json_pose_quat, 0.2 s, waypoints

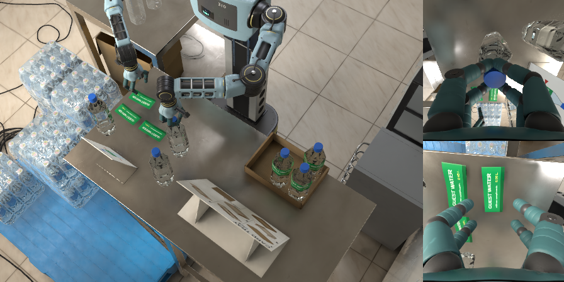R 442 -215 122, 0 0 -100, -100 -6 0, 56, tips 19 -36 131, 19 36 132, -19 36 131, -19 -36 131. L 547 96 260, 0 0 -100, 100 -2 0, 0, tips 20 5 127, 19 -6 129, -19 -6 129, -19 10 130. Base. Camera 1164 836 1840, -35 -31 -88, -59 80 -5
{"right": {"position": [0.442, -0.215, 0.122], "rotation": [0.001, 0.729, -0.684, -0.001], "gripper": 0.056, "thumb": [0.019, -0.036, 0.131], "index": [0.019, 0.036, 0.132], "middle": [-0.019, 0.036, 0.131], "ring": [-0.019, -0.036, 0.131]}, "left": {"position": [0.547, 0.096, 0.260], "rotation": [0.002, -0.713, -0.701, 0.001], "gripper": 0.000, "thumb": [0.020, 0.005, 0.127], "index": [0.019, -0.006, 0.129], "middle": [-0.019, -0.006, 0.129], "ring": [-0.019, 0.010, 0.130]}, "base": [0.000, 0.000, 0.000]}

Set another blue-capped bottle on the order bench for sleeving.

{"right": {"position": [0.442, -0.216, 0.122]}, "left": {"position": [0.547, 0.095, 0.267], "thumb": [0.018, -0.015, 0.114], "index": [0.019, 0.030, 0.099], "middle": [-0.019, 0.031, 0.099], "ring": [-0.019, -0.031, 0.098]}}
